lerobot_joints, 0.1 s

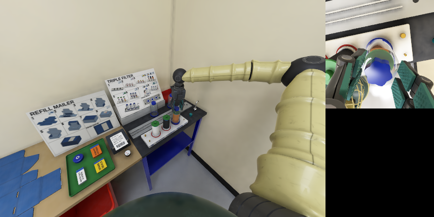R joints 123 54 54 110 106 77 55, 694 -296 981, -1 0 -100, -12 -99 0, 52. Torso joints 605. Base. Head -16 39. Camera 133 -26 1465, 75 -22 -63, -28 -96 0
{"j1.pos": 123.3, "j2.pos": 53.8, "j3.pos": 54.1, "j4.pos": 110.3, "j5.pos": 105.8, "j6.pos": 76.6, "j7.pos": 55.2, "grip.pos": 46, "t1.pos": 604.9, "forward.pos": 0.0, "left.pos": 0.0, "turn_left.pos": 0.0, "pan.pos": -16.4, "tilt.pos": 38.9}

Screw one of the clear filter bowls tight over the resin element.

{"j1.pos": 122.4, "j2.pos": 54.3, "j3.pos": 55.5, "j4.pos": 110.5, "j5.pos": 104.8, "j6.pos": 77.1, "j7.pos": 30.4, "grip.pos": 46, "t1.pos": 605.0, "forward.pos": 0.0, "left.pos": 0.0, "turn_left.pos": 0.0, "pan.pos": -16.4, "tilt.pos": 38.9}
